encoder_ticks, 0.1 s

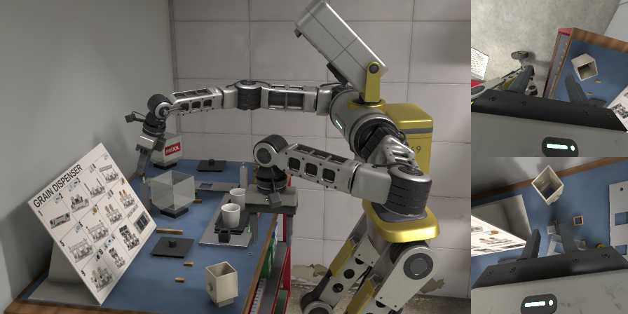R joints 94 14 -95 40 -98 76 -138, 680 -186 950, 33 -9 -94, -25 -97 0, 38. L joints 124 83 -113 118 -82 98 -71, 344 370 977, 0 0 -100, 96 -27 0, 66. Torso joints 366. Base. Camera 484 1582 1628, -5 -94 -35, -100 6 -3
3120,2209,970,2504,937,2908,476,38,3458,2995,764,3394,1120,3162,1246,66,366,0,0,2048

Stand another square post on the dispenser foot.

3098,2211,964,2508,929,2884,483,38,3459,2995,764,3394,1120,3162,1246,66,367,0,0,2048
